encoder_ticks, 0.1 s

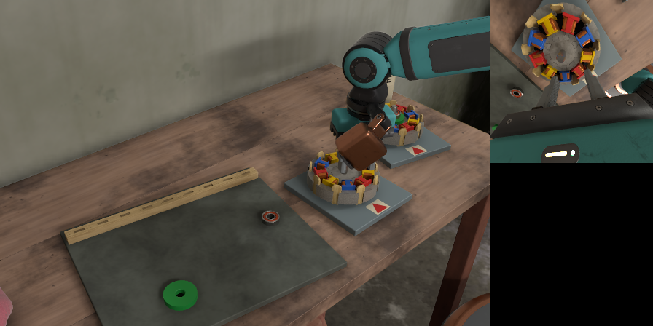R joints 45 -8 119 0 69 -129, 405 -350 94, -1 0 -100, -99 10 1, 49. Camera 855 439 710, -22 -79 -57, -96 26 0
2563,1957,3405,2043,2831,577,49

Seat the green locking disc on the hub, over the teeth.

2478,1989,3378,2047,2822,661,71
